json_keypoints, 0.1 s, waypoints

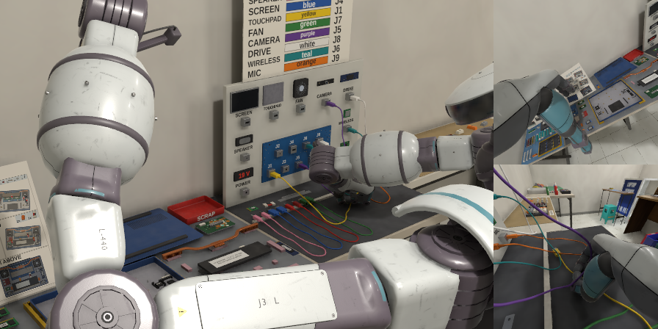R 877 -476 0, 42 -28 -86, -53 -85 1, 0, tips 24 50 133, 28 65 136, 9 54 87. L 608 461 482, 0 0 -100, -100 0 0, 119, tips 21 14 152, 30 -130 154, 6 -130 154. Base. Camera -397 959 887, 72 -58 -38, -63 -78 1
{"right": {"points": [826.9, -442.5, 103.7, 882.7, -467.7, -0.1, 872.0, -484.6, 0.2], "thumb": [24.4, 50.0, 133.5], "index": [27.8, 64.5, 135.6], "middle": [8.6, 54.3, 86.8]}, "left": {"points": [608.4, 461.0, 602.2, 539.0, 461.0, 482.2, 678.0, 461.0, 482.3], "thumb": [21.5, 13.7, 151.9], "index": [29.9, -129.7, 153.6], "middle": [5.8, -130.2, 154.5]}, "base": [0.0, 0.0, 0.000]}

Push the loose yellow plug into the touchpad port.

{"right": {"points": [825.8, -442.7, 104.1, 882.0, -467.3, 0.5, 871.3, -484.3, 0.7], "thumb": [25.3, 59.4, 128.4], "index": [29.6, 55.1, 130.3], "middle": [8.6, 54.2, 82.9]}, "left": {"points": [608.8, 460.6, 602.2, 539.4, 460.7, 482.1, 678.4, 460.7, 482.2]}, "base": [0.2, 0.0, 0.000]}
